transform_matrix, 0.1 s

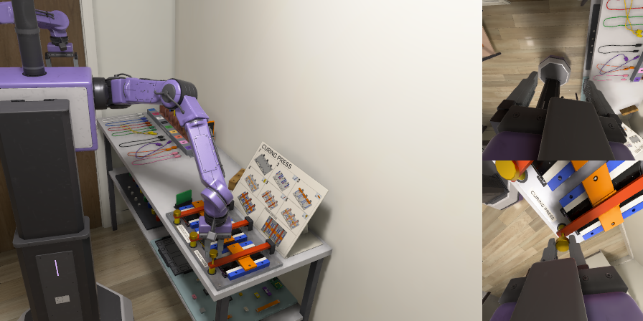R -410 -481 83, -1 0 -100, -21 -98 0, 26. L 515 -45 374, 0 0 -100, 0 -100 0, 94. Base. Camera -1299 -196 923, 82 -32 -48, -32 -94 9
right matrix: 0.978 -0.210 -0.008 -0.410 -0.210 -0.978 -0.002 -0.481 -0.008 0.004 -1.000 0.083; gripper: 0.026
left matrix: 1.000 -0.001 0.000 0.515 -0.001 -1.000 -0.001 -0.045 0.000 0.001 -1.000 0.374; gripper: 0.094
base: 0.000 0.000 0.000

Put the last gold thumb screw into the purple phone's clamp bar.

right matrix: 0.978 -0.209 -0.010 -0.410 -0.209 -0.978 -0.002 -0.481 -0.009 0.004 -1.000 0.067; gripper: 0.000
left matrix: 1.000 -0.001 0.000 0.515 -0.001 -1.000 0.000 -0.046 0.000 0.000 -1.000 0.374
